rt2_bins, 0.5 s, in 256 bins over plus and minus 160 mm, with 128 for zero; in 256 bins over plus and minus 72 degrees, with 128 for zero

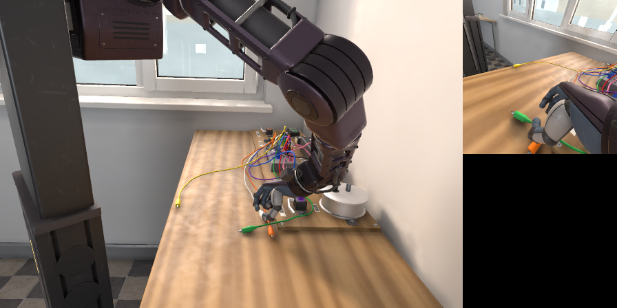R 262 -226 37, -43 12 -90, 28 96 0, 11, tips 14 23 90, 15 56 91, 5 37 62, -8 34 55, -18 33 50. Base. Camera -185 -641 420, 60 71 -36, 77 -64 3

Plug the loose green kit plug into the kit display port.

0 111 132 112 128 128 126 218 128 128 128 128 128 128 128 128 128 128 128 128 128 128 128 128 128 128
